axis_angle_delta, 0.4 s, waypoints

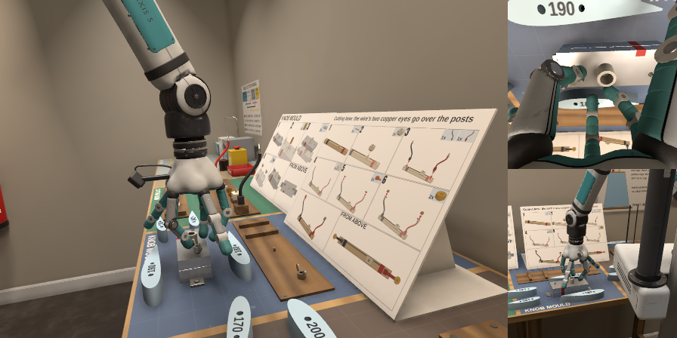R 463 297 64, 0 0 -100, 69 72 0, 33, tips 0 -26 147, 113 -37 129, 14 19 146, -14 19 146, -112 -36 130. Base. Camera 556 -287 284, 3 98 -17, 100 -4 -7

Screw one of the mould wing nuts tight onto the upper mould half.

position: 3.6 -1.0 -0.1; rotation: 0.88 -0.36 -0.31 0.2; gripper: 3.2; thumb: 0.0 0.2 -0.1; index: 0.0 0.0 0.0; middle: 0.0 0.0 0.0; ring: -0.1 0.1 0.0; little: -0.1 -0.1 -0.1
base: 0.0 0.0 0.0
